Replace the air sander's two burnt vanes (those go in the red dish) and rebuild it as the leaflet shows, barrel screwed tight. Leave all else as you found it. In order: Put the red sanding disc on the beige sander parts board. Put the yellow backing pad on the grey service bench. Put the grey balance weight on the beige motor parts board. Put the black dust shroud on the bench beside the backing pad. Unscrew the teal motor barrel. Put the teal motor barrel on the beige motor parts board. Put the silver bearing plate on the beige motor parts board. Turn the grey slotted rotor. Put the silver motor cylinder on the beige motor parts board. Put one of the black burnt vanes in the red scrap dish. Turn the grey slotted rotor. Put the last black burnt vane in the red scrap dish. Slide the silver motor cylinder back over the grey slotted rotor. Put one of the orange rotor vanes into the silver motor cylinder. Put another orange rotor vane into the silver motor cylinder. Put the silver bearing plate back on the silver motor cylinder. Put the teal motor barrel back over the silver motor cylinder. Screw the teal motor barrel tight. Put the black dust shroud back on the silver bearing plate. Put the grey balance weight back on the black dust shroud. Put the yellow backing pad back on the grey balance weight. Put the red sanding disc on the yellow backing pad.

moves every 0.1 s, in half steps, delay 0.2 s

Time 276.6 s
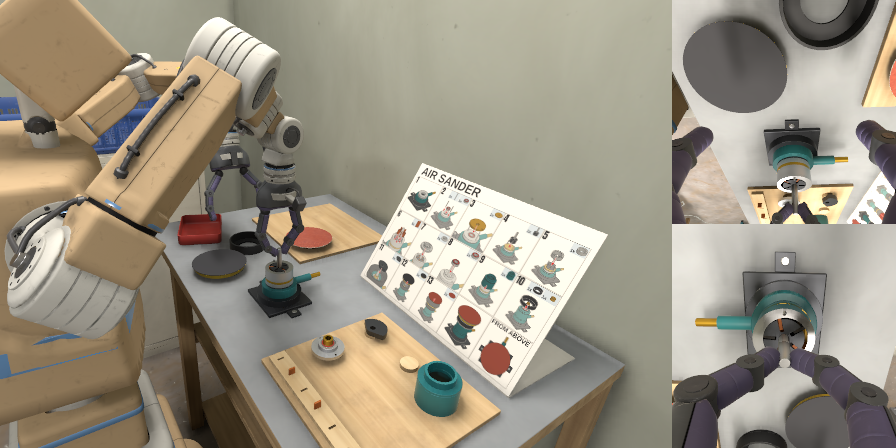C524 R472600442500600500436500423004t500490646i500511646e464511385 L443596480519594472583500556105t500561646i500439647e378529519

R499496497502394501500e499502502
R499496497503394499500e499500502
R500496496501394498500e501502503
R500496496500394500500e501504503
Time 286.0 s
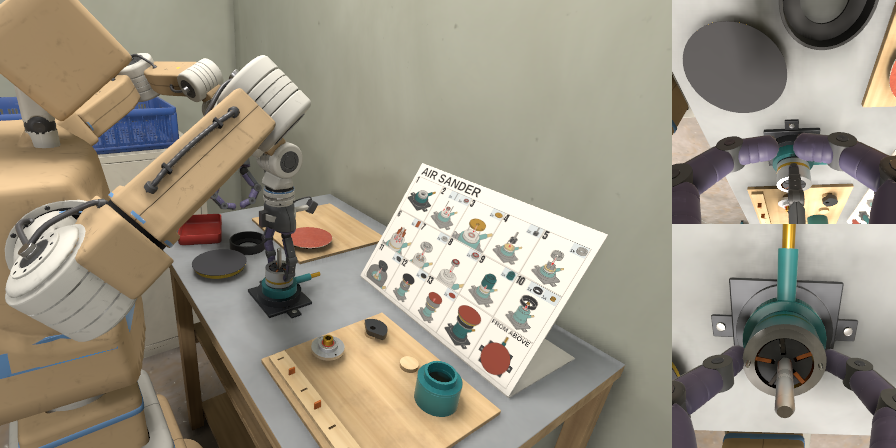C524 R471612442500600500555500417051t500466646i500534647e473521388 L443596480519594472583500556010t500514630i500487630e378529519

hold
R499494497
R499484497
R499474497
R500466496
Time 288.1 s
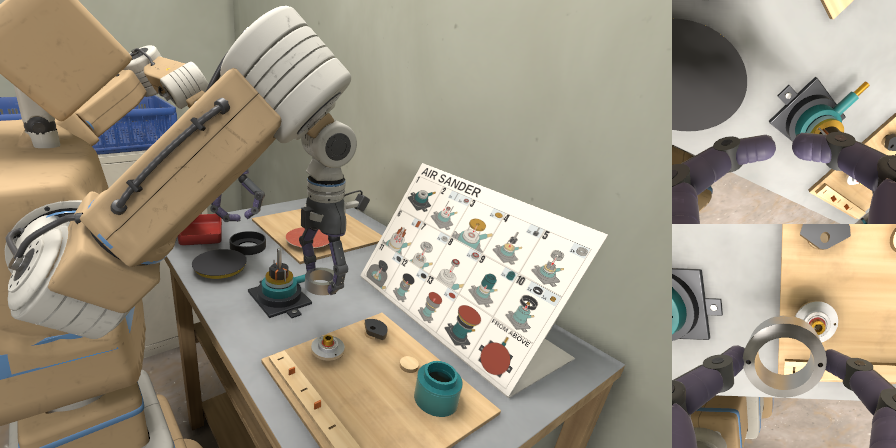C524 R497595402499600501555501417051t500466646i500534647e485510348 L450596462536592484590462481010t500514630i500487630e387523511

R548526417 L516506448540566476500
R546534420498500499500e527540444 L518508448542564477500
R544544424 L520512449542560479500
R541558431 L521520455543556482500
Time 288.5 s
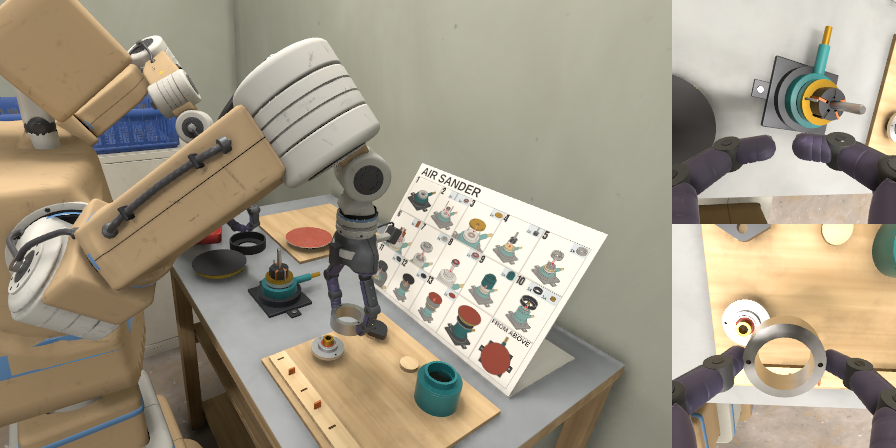C524 R508602384499600501556501417051t500466646i500534647e491517334 L455598451546589492561462430010t500514630i500487630e396518500

R533568441e524552467 L523526460543556482500
R520568461e525554479 L525534470542552484500
R509558482e522546493 L524538481540542485500
R500540496e515534501 L518532491530526486500
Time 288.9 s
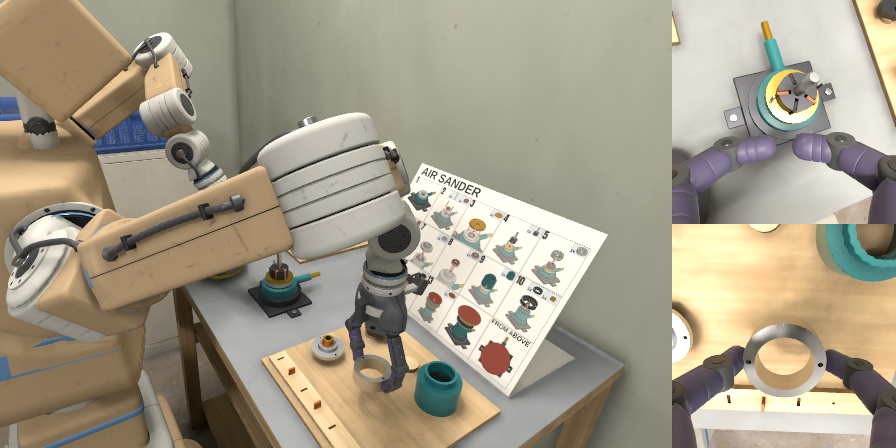C524 R516619371499600500555501417051t500466646i500534647e496528325 L462605442555583501518489402010t500514630i500487630e406518486

R497524501e510522503 L513524498518512487500
Re506512505 L504512500509504491500
R497500501
hold
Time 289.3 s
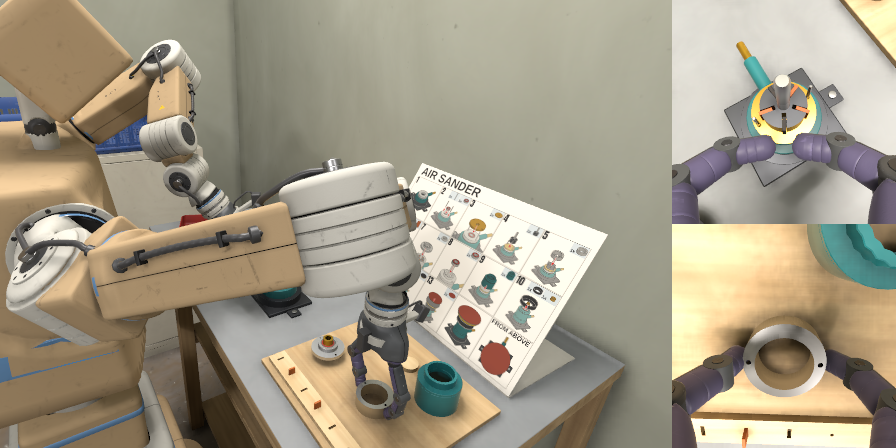C524 R516624371499600500555500417051t500466646i500534647e498533325 L465610441561579505508500400010t500514630i500487630e411521478

hold
L497498501
hold
L496498503
L495498504
hold
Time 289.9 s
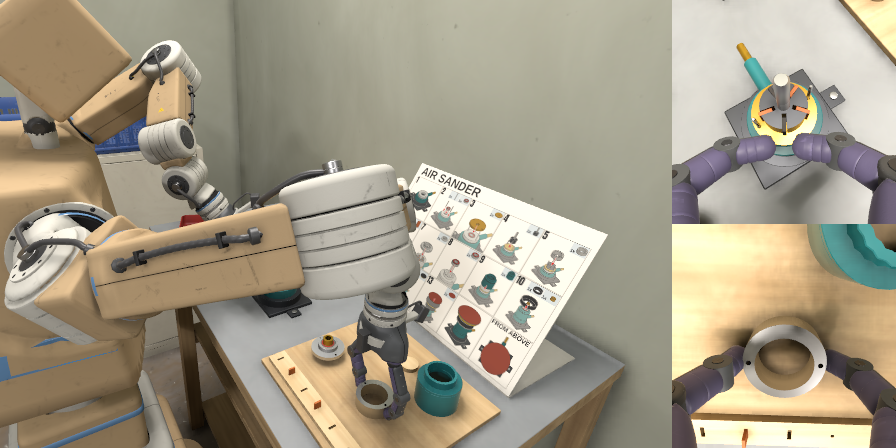C524 R516624371500600500555500417051t500466646i500534646e498533324 L465610442561579506509500400010t500514630i500487630e411521478

L497498501
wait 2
L503500499500498500500
L506502497500496500500
L506504497
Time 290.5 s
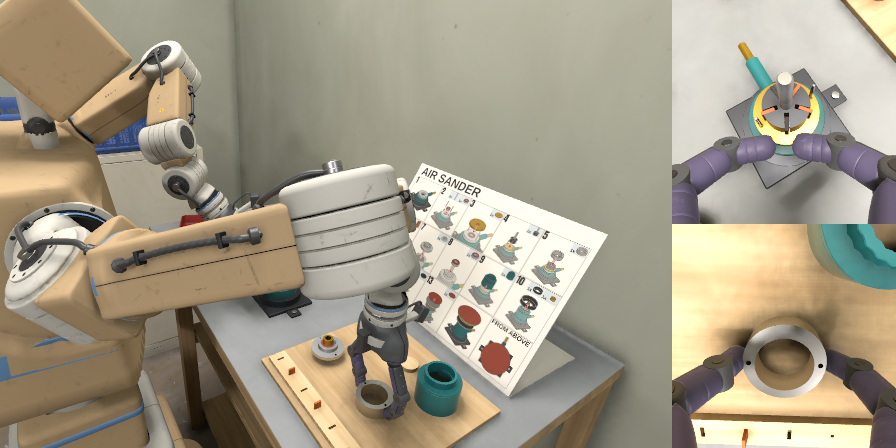C524 R516624371500600500555500417051t500466646i500534646e498533324 L465610442561579506509500400010t500514630i500487630e412521478

L505506498500498500500
L504506500
L502504501
hold
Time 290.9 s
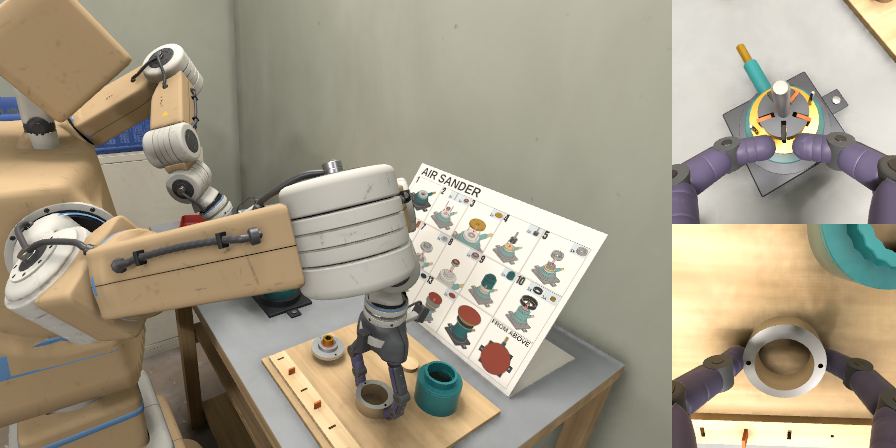C524 R516624371500600500555500417051t500466646i500534646e498533324 L467612442561579507511500401010t500514630i500487630e413523477

hold
Lt500495500i500505500
hold
hold
Lt500497500i500505500
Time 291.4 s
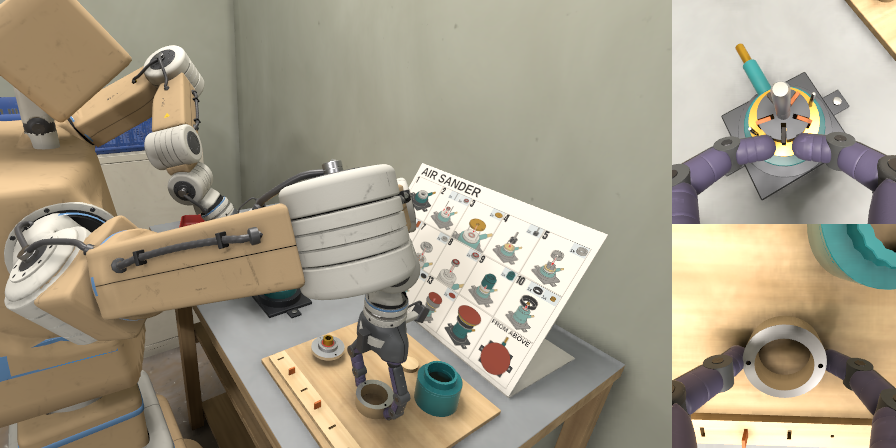C524 R516624371500600500555500417051t500466646i500534646e498533324 L467612442561579507511500401006t500511630i500489630e413523477

Lt500497500i500505500
Lt500497500
Lt500500499i500501499
Lt500498498i500505497
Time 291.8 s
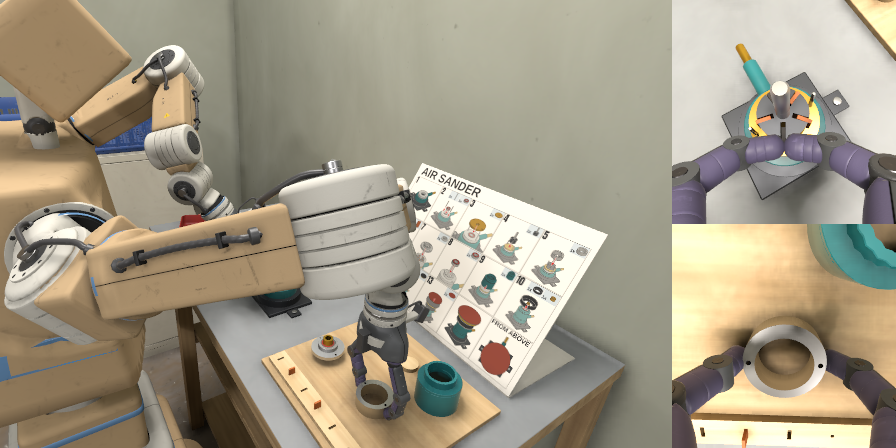C524 R516624371500600500555500417051t500466646i500534646e498533325 L467612442561579507511500401000t500508630i500493631e413523477

Lt500496496i500508494
Lt500495496i500509494
Li500510494
Lt500494497
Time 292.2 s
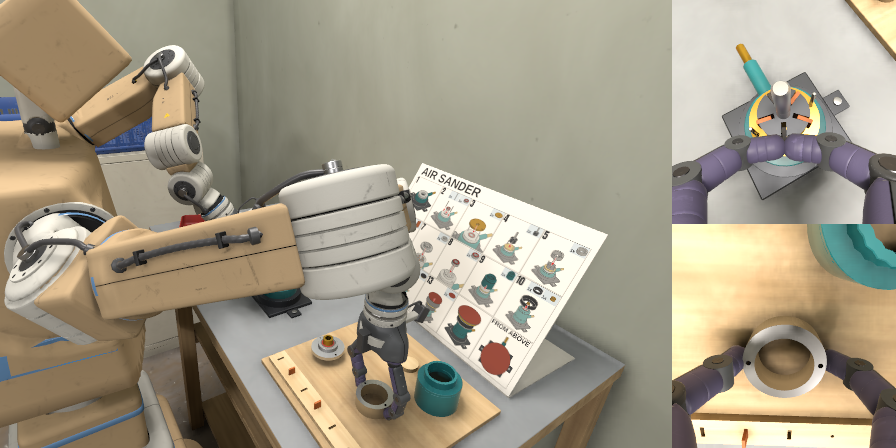C524 R516624371500600500555500417051t500466646i500534646e498533324 L467612442561579507511500401000t500508629i500494630e413523477

hold
L494494499
L489490499
L482484500
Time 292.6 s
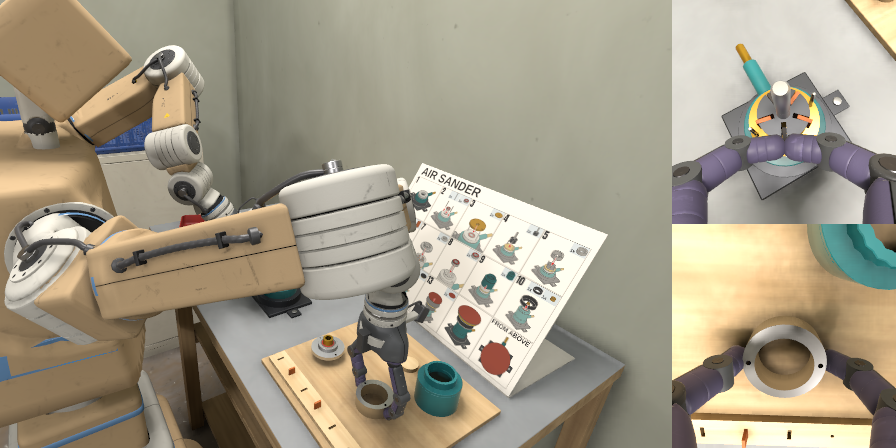C524 R516624371500600500555500417051t500466646i500534646e498533324 L467612442561579507511500401000t500508630i500493630e413523477

L480482499
L487486500
hold
hold
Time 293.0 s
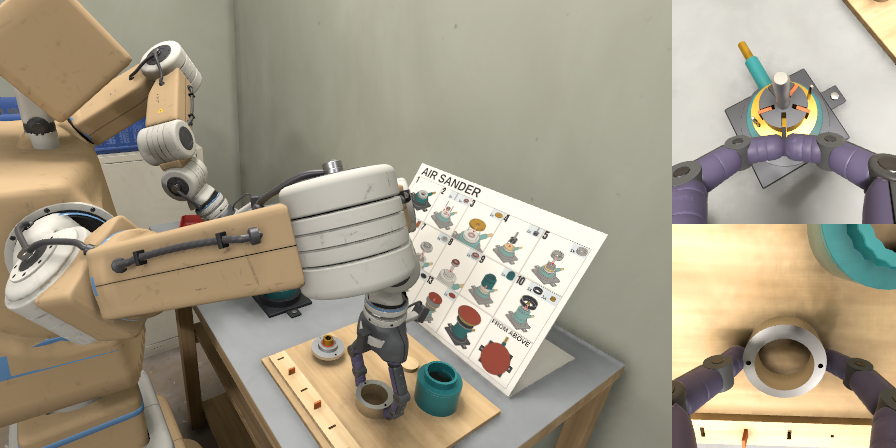C524 R516624371500600500555500417051t500466646i500534646e498533324 L464609441561579507511500401000t500507630i500493630e411520477

hold
Rt500507499i500489498 L493484514
Rt500501500i500499500 L486472531
Rt500498500i500502500 L470468552500500504500
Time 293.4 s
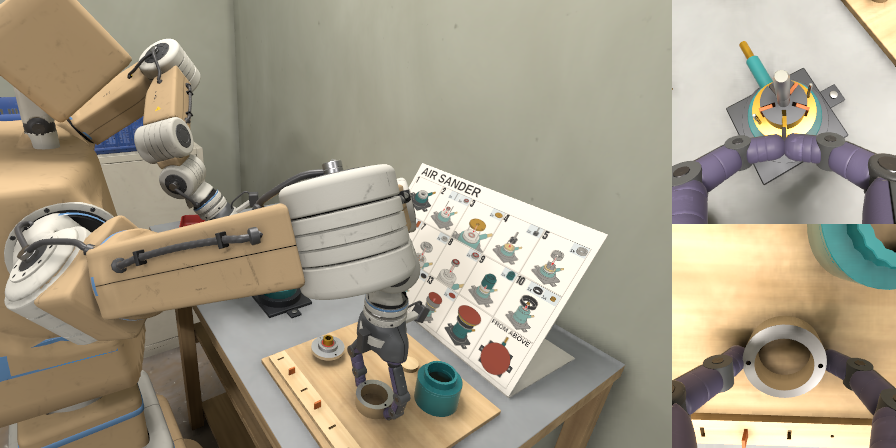C524 R516624371500600500556501417051t500466646i500534646e498533324 L463608442561579507511500401000t500507630i500493630e410519478

Rt500496500i500504500 L457468568499498511500e443478574
Rt500492500i500507500 L444476577499498515500e432482582
R497494501i500507500 L433482585498500517500e421492590
R497474501i500504500 L429488587498500517500
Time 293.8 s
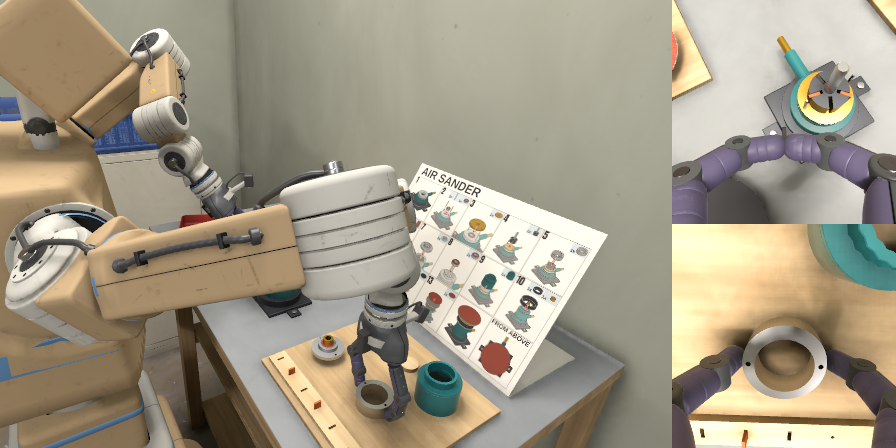C524 R516624371499600500555501417063t500460646i500539647e498533325 L453602458555584506512500401000t500508630i500494630e399515492

R495452504499504502500t500505500i500495500 L427492588499498520500
R483432523497516505500t500505500i500495500 L427498584499498520500
R471424546494528508500t500505500i500495500 L429500584500498518500
R457432570493534510500t500501500i500499500 L427502588500498518500e405526556
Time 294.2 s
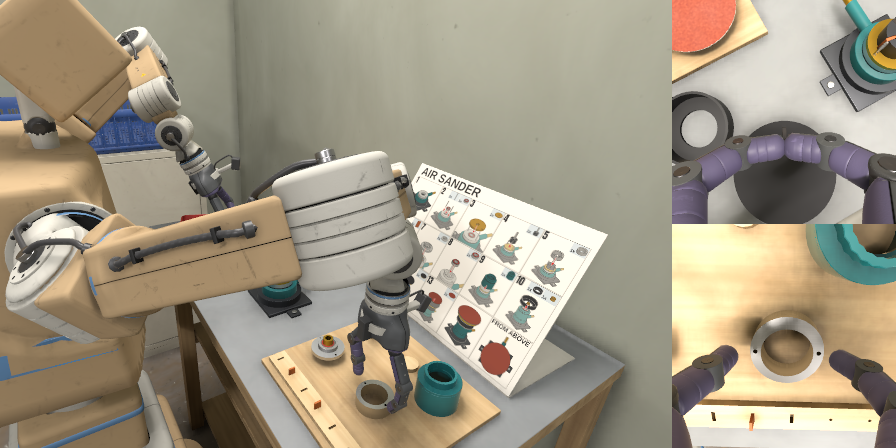C524 R515615373498600500551501414061t500461646i500538647e497529326 L440601474545589505512500401000t500508630i500494630e380517510

R449450584493536512500t500505499i500493499e488460584 L426506585497500519500e409530545
R446462589495536513500t500503500i500497500e487468586 L426510585499500520500e412536539
R444470593498536512500t500505499i500492499e490484583 L426512585499498520500e421540531
R442478594500536513500t500500501i500500501e493496578 L427518584499498520500e429542524
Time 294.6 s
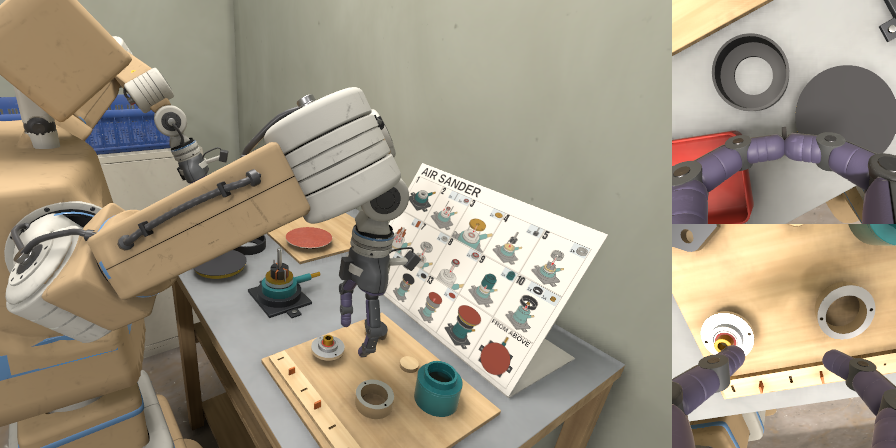C524 R505604390490599497527500404052t500465646i500534646e494521342 L424602492534594504512500401000t500508630i500494630e359523520

R443482592500536513500i500501500e486494574 L431524579500498518500
R444486590500536513500t500499500e486500570 L433538576500498518500
R445488591502536513500 L440550568500498518500
R444490593502536513500 L460564547502500514500
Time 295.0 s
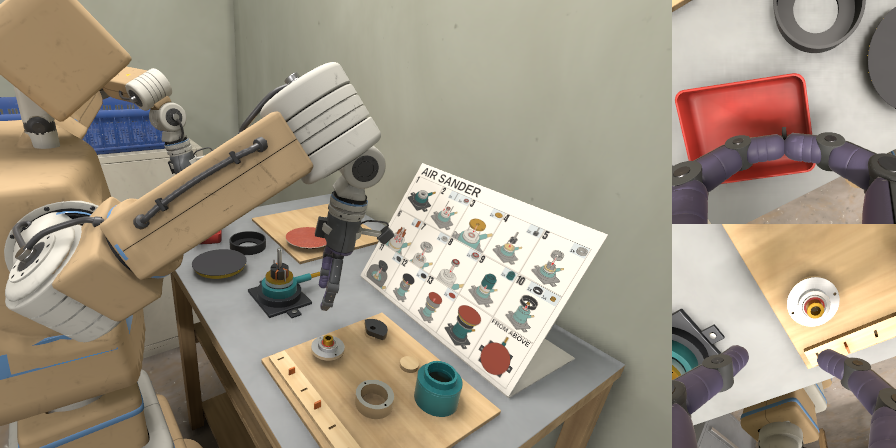C524 R493600410480598499501499400051t500466646i500533646e491519357 L409609509521598502513499401000t500508630i500494630e344533525

R444494590504536514500 L483568523502500510500
R446496587504536514500 L496556507
R448500581505534512500 L501536498
R457502565504526509500 L499516497
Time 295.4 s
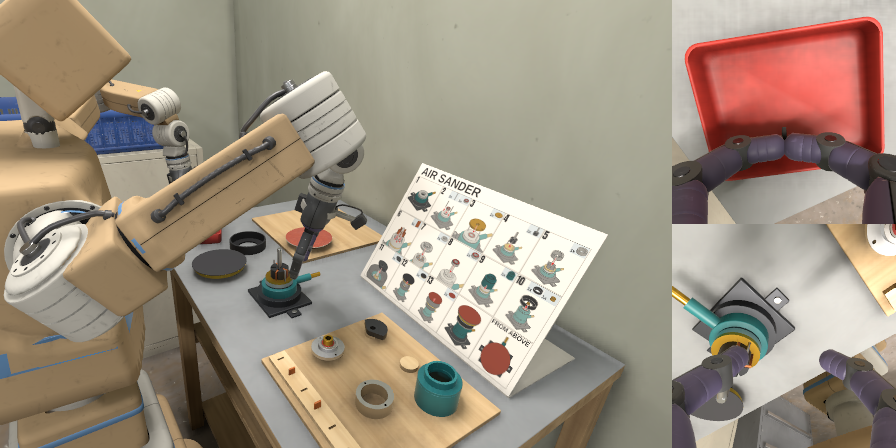C524 R480599430472596507474499403051t500466646i500534646e489524370 L404622516514599501513499401000t500508630i500494630e344540527

R470506545503518506500 L499502497
R487514520504510502500
R496524503
R499532497502500501500
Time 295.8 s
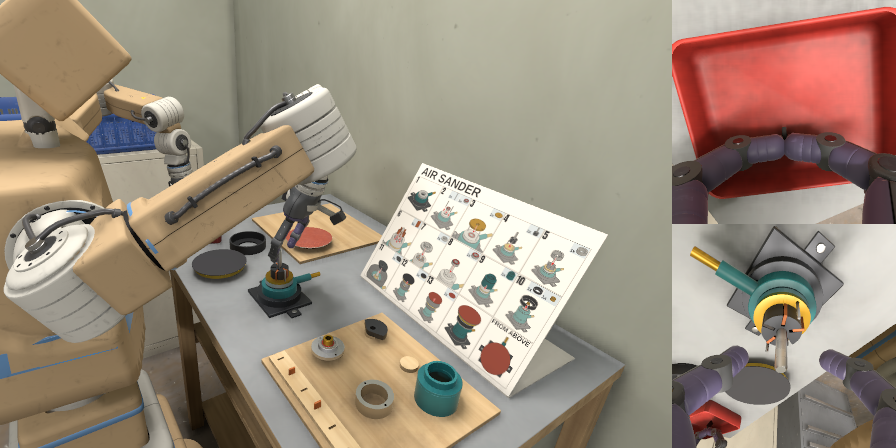C524 R474601441469594513461499408052t500466646i500534646e488528376 L403625516514599502513500401000t500508630i500494630e344541528

R499540497
R500540496
R500534496
R501520503
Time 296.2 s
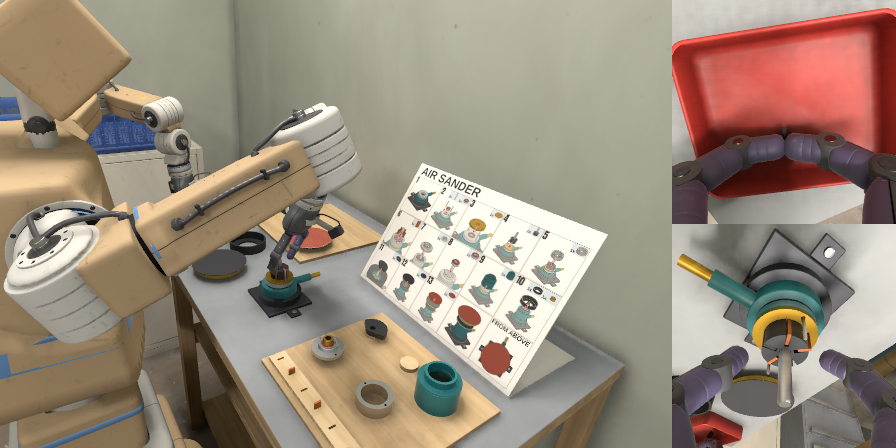C524 R474609442468594513461499408052t500466646i500534646e491534377 L404625516514599502513500401000t500508630i500494630e344541528

R503506508
hold
hold
R498498495
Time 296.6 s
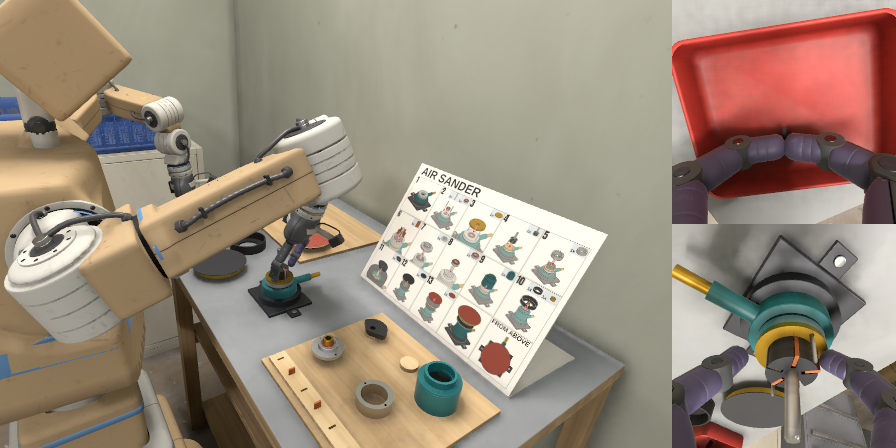C524 R474612443468594513461499408052t500466646i500534646e491535378 L404625516514599502513500401000t500508630i500494630e344541528

R497494492
R497480492
R498466495
R497466496498504495500 Lt500493495i500509495
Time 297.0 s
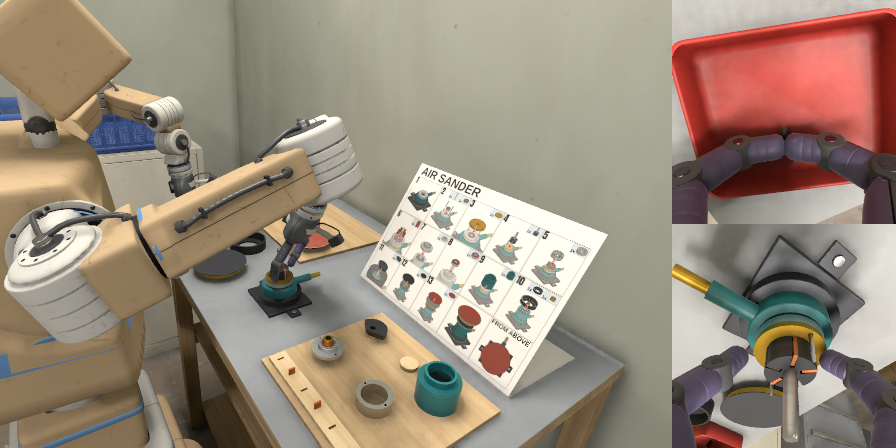C524 R474611442468594513461500408052t500466646i500534646e491535377 L404625516514599502513500401000t500508630i500494630e344541528

R497472496497510489500
R496480498492518485500
R495484497488522480500
R492488498485524476500e459468530
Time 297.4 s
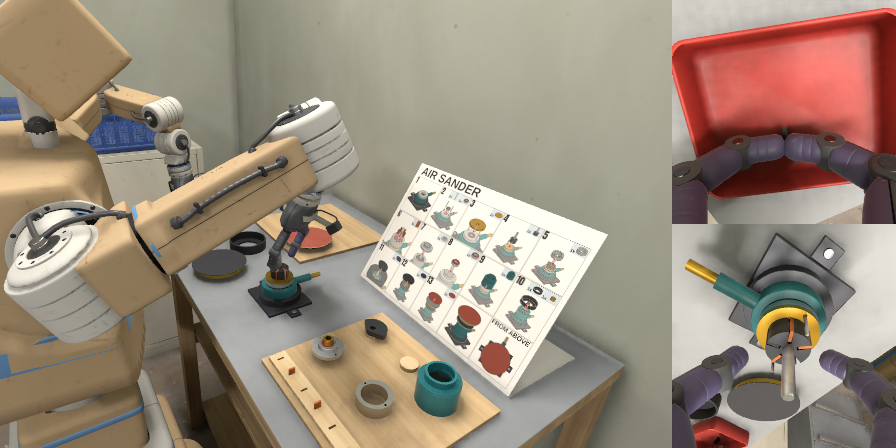C524 R474605442476596513454500411052t500466646i500534646e488530378 L404625516514599502513500401000t500507630i500493631e344541528

R489488499485524476500e447462536
R488490498484524478500e443468540
R488494498483524480500e442476542
R492496498490514488500e460486529
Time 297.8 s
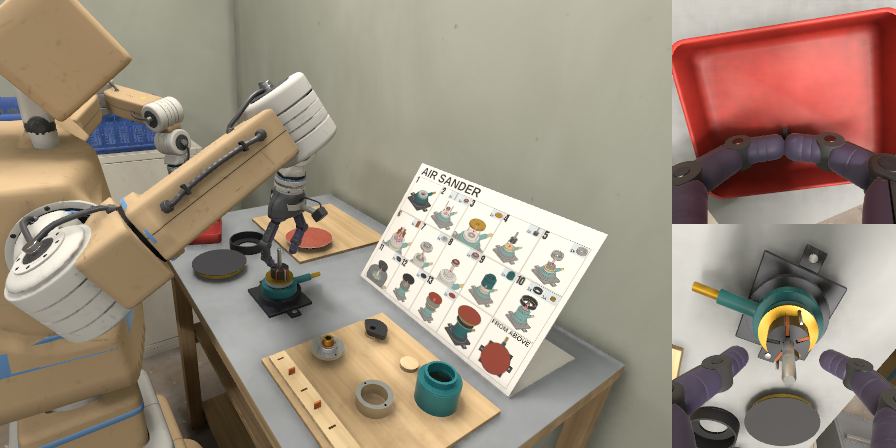C524 R472603442494600504439500421052t500466646i500534646e478523384 L403625516514599502513500401000t500507630i500493631e344542528

Re485498512
R500498496501500498500
Rt500506500i500494500
R497498496500500500500t500512500i500488500
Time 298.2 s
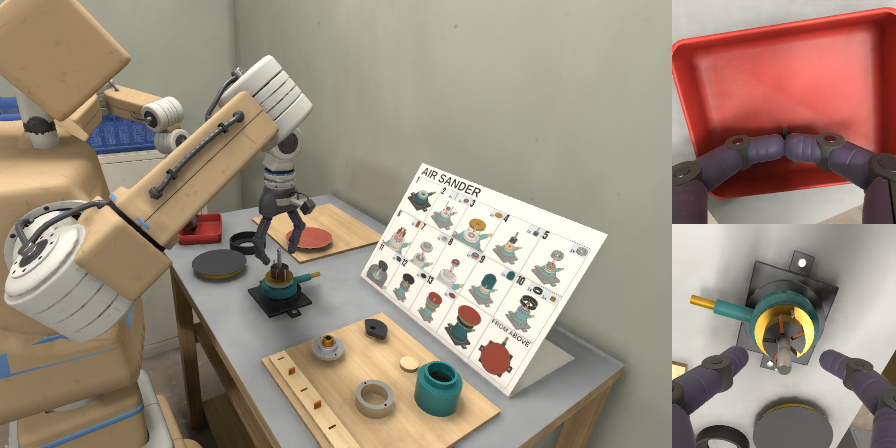C524 R472603442500600500434500425052t500466646i500534646e474521387 L404625516514599502513500401000t500507630i500493631e344541528

hold
hold
Rt500503499i500494499
Rt500503500i500496500
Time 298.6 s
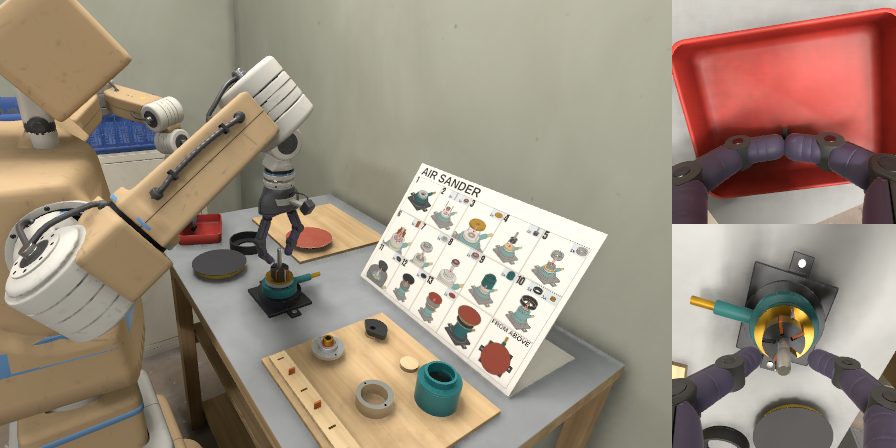C524 R471603442500600500434500425029t500477646i500523646e474521387 L404625516514599502513500401000t500507630i500493631e344542528

Rt500503499i500495499
Rt500508498i500489497
Rt500501500i500498500
Rt500505499i500492498
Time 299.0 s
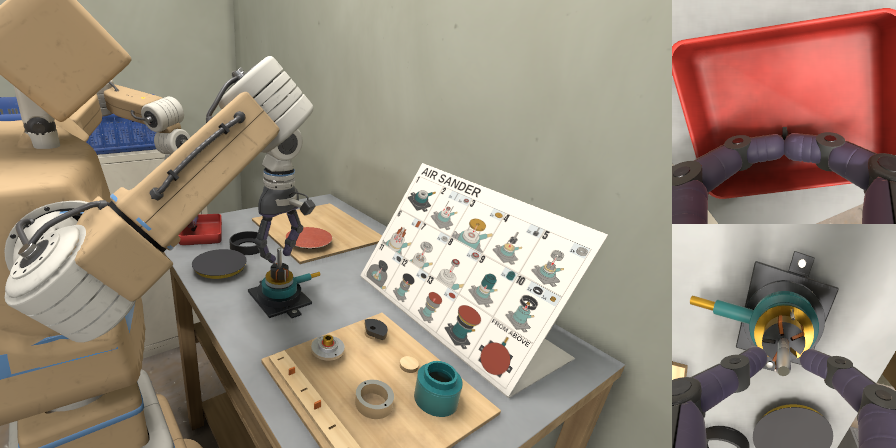C524 R471603442500600500434500425019t500481645i500517645e474521387 L404625516514599502513500401000t500507630i500493631e344542528

Rt500497502i500505502
hold
hold
hold
hold
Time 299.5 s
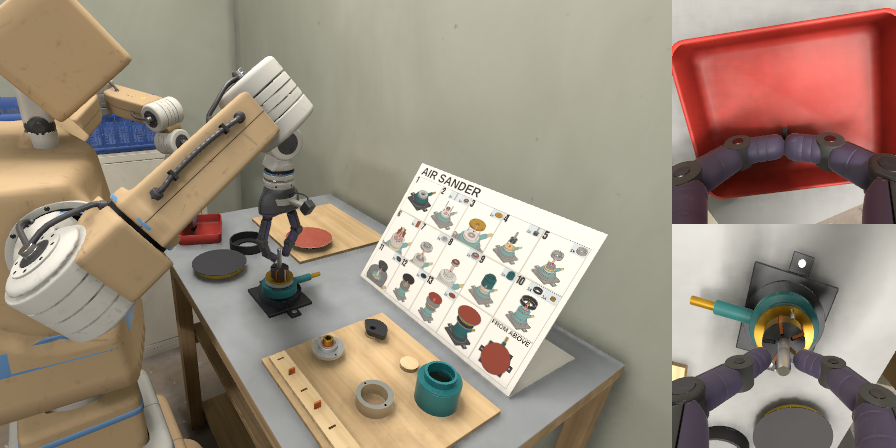C524 R471603442500600500434500425019t500481646i500517646e474521387 L404625516514599502513500401000t500507630i500493631e344542528

L500496496
L501496494
hold
hold
hold
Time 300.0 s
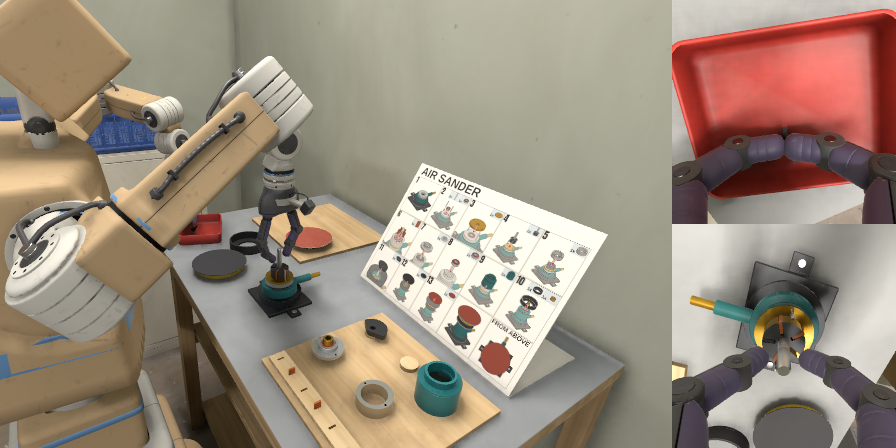C524 R471603442500600500434500425021t500481646i500519646e474521387 L404625516514599502513500401000t500507630i500493631e345541528

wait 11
Rt500505500i500496500
hold
Rt500505500i500496500
Rt500505500i500496500
Rt500505500i500496500
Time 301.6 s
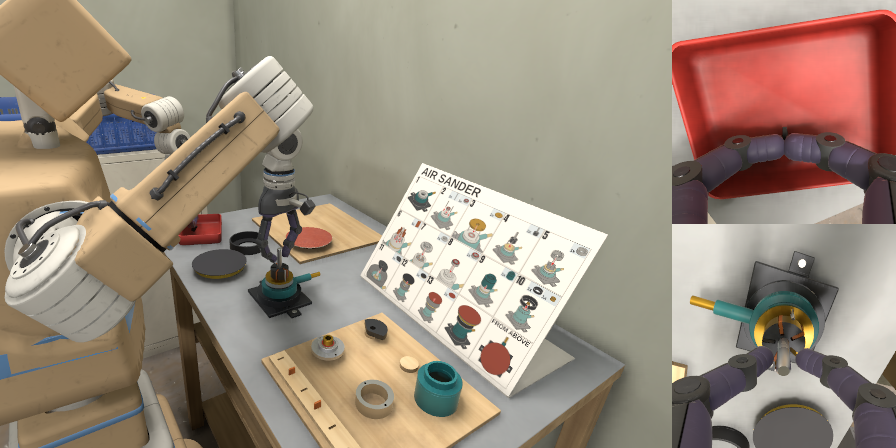C524 R471603442500600500434500425013t500485646i500515646e474521387 L404625516514599502513500401000t500507630i500493631e345541528

Rt500505500i500496500
Rt500499500i500495500
Rt500503499i500497499
Rt500507497i500491496
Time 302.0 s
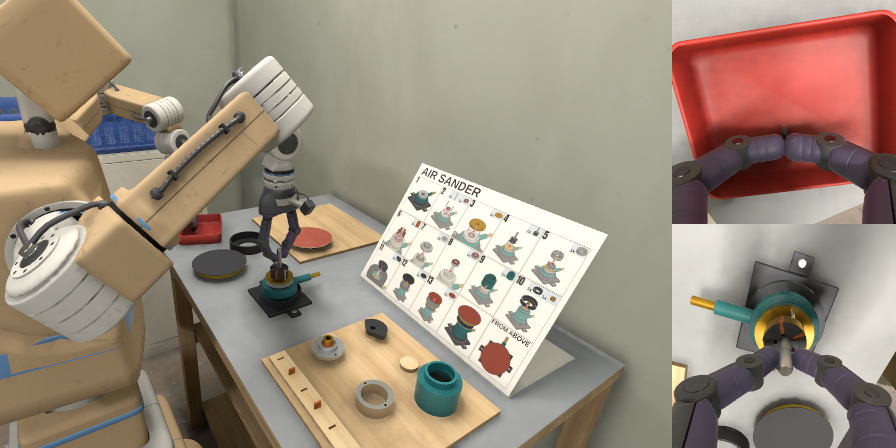C524 R471603442500600500434500425007t500488646i500512647e474521387 L404625516514599502513500401000t500507630i500493631e345541528

Rt500512495i500486493
Rt500512495i500485493
Rt500512495i500485493
hold
Rt500511495
hold
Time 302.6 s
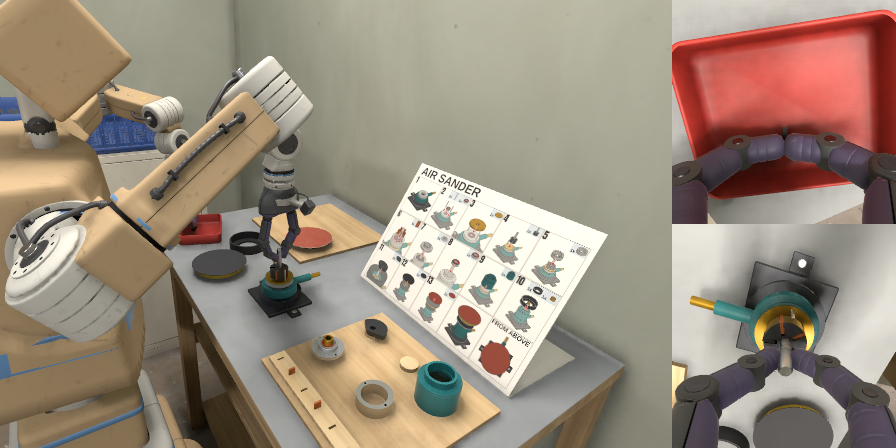C524 R471603442500600500434500425004t500490646i500511646e474521387 L404625516514599502513500401000t500507630i500493631e345541528

hold
R499496497500496500500
R499494497500488500500
R499494497500478500500
R500496496500464500500
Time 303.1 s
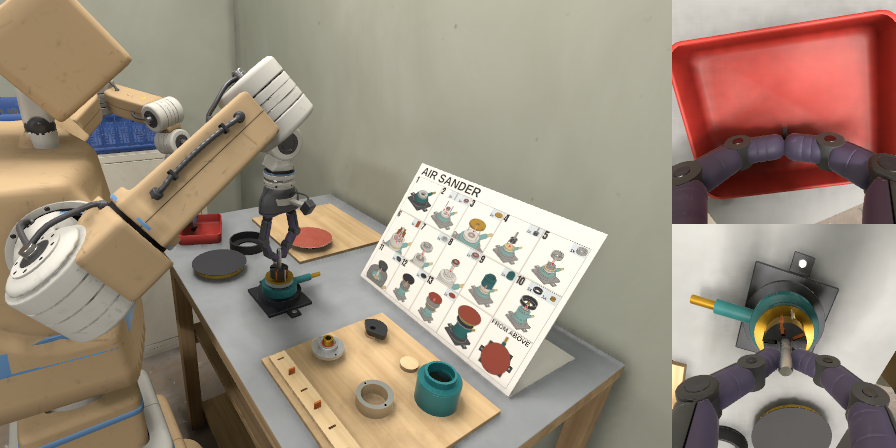C524 R471603442500600500439500421004t500490646i500511646e473521387 L404625516514599502513500401000t500507630i500493631e345541528

R500498496500444500500
R499498497500418500500
R499496497502402501500
R497496496502396501500
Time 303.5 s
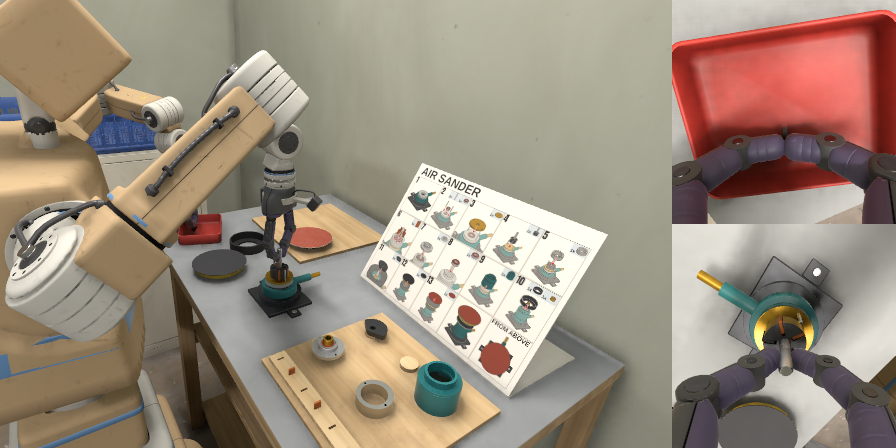C524 R472603442500600500474500403004t500490646i500511646e472519387 L404625516514599502513500401000t500507630i500493631e345541528

R499496497503396499500
R499496497501394498500
R500496496500394500500
R499496497502394501500
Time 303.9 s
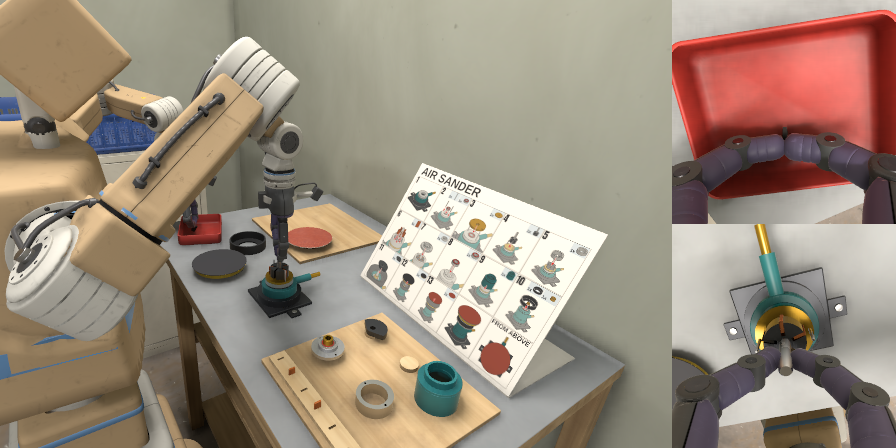C524 R471603442500600500549500413004t500490646i500511646e468515386 L404625516514599502513500401000t500507630i500493631e345541528

R499498497502396501500
R499498497500396500500e491496504
R499496497500408500500
R499496497502428501500e499500502
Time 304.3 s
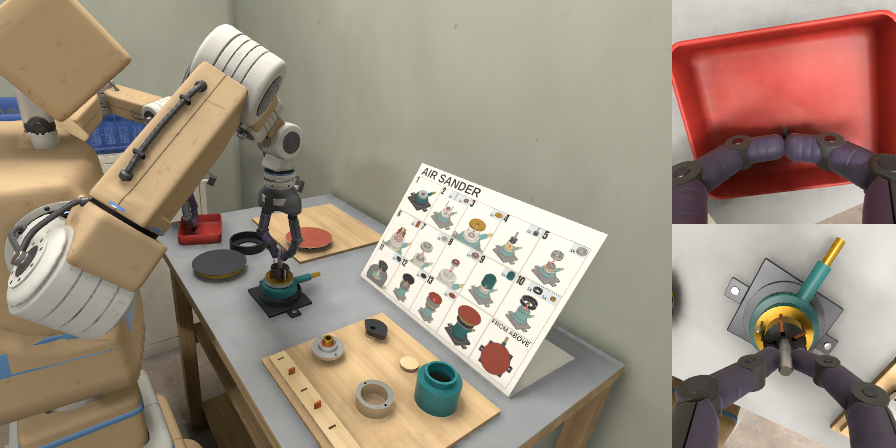C524 R471603442500600500596500473004t500490646i500511646e465512386 L404625516514599502513500401000t500507630i500493631e345541528

R500496496502450501500
R499496497500470500500
R499498497500486500500 Lt500497498i500505498
L499496497t500499500i500501500
